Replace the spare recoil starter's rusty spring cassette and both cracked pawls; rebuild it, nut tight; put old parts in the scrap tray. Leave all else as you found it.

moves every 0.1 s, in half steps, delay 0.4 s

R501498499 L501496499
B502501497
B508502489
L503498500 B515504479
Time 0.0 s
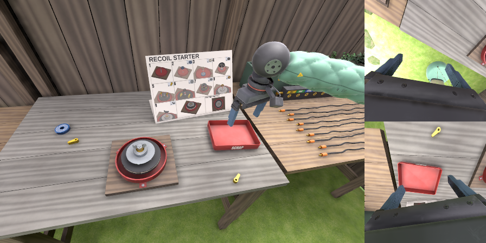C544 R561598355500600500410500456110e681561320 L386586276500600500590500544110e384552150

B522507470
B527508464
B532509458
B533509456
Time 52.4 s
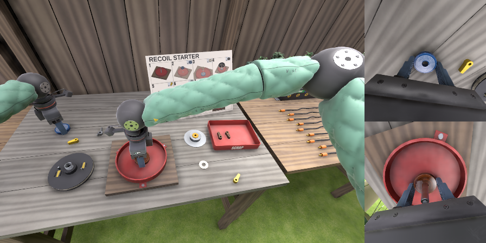C544 R471634335500600500482500598055e593541336 L378639372500600500566500425054e372571245

R503400497 L546426482e507476502
R503374497 L580432466e503478494
R520374503 L605450456e500486492
R549396514 L610464454499500499500e502488496
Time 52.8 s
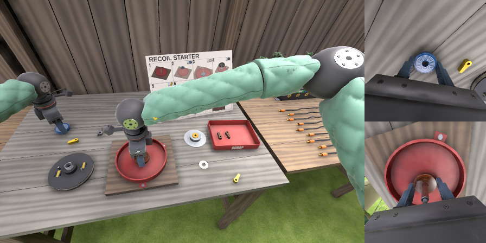C544 R471629335500600500482500598055e594539335 L379635372499600500566500425054e372569244

R580436529 L615472455e503490500
R606482540 L617474455e504488502
R620518543500500500500 L617474455e505488506
R625528542 L617472453e508484509
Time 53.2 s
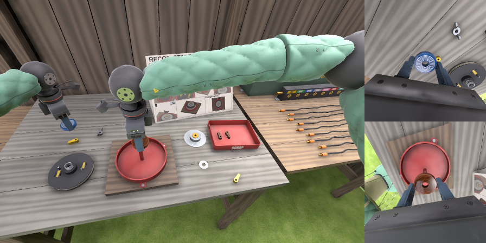C544 R475605336500600500482500598055e601529330 L399624364499600501566501425054e372564240

R620528540 L615472453e511484514
R623528541 L618472450e515480519
R622528542 L616472451e518478525
R626528543 L617472453e522474529
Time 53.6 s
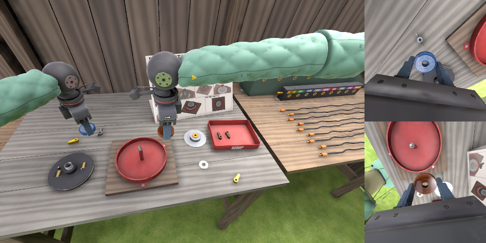C544 R499605345500600500482500598055e624531331 L423619354499600500566501425054e372560238

R623528543 L616472454e526470533
R625528542 L617474453e527472538
R623528543 L603480458e527476538
R625528542 L582496467e523486536
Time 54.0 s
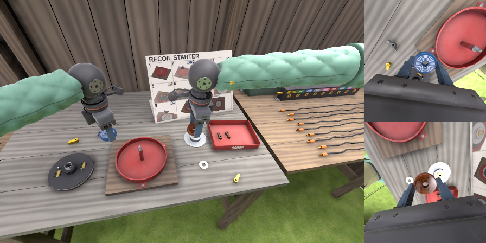C544 R525612354500600500481500598055e648537329 L447614344499600500566501425054e375554240

R623530543 L552506479e516496529
R620528543 L523506489
R606530537e569544477
R581534525e546534484
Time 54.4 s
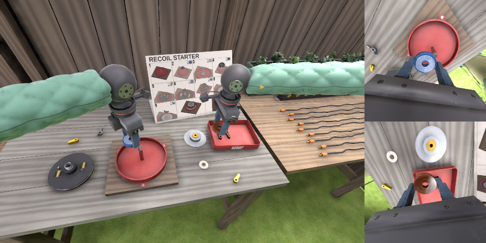C544 R551619364500600500481500598055e670545324 L468611336499600500566501425054e380548246

R550530516e524524494
R520514506
R503502500
hold
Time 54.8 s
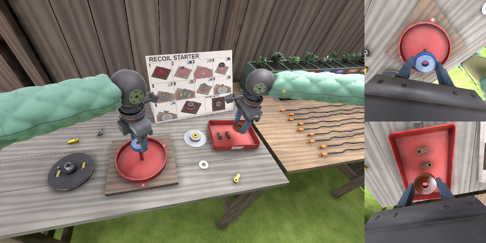C544 R574626372500600500482500598055e687553318 L471612335500600500566500425054e381548247

hold
hold
hold
hold
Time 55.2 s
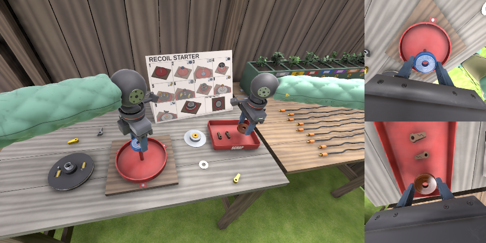C544 R576629373500600500482500598055e689554317 L471612335500600500566500425054e381548247

L499498499
R497498497
hold
R500496497 L500496497
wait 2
R497520497 L500514497
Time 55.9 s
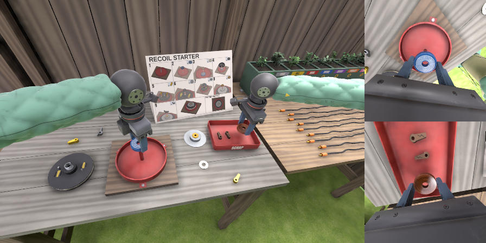C544 R576629373500600500482500598055e688554317 L471612335500600500566500425054e381549247

R495540494 L500530497
R496544496 L500532500
R499534499 L501528499
R500518497 L502532496e502512514
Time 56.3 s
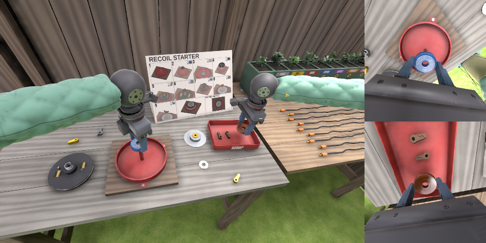C544 R576629373500600500482500598055e688555318 L471612335500600500566500425054e380549247

R502506496 L500544497e501516516
R500500497 L500554497e501520518
L500554497
L499544499
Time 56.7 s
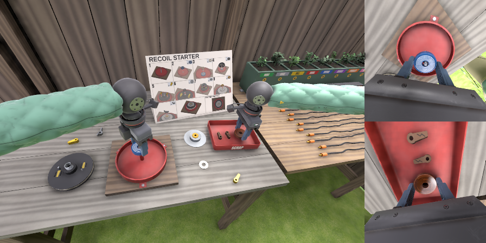C544 R575638372500600500482500598055e688558319 L471619335500600500566500425054e380552248

R501498499 L499524499
L500510497
L500504497
hold
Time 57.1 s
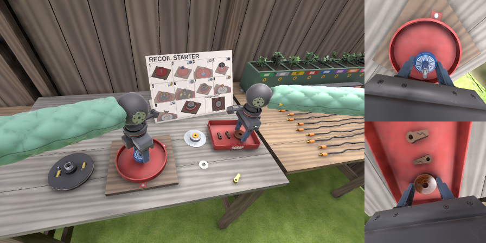C544 R575638372500600500482500598055e688558319 L471631335500600500566500425054e379556250

hold
L501498499
hold
hold
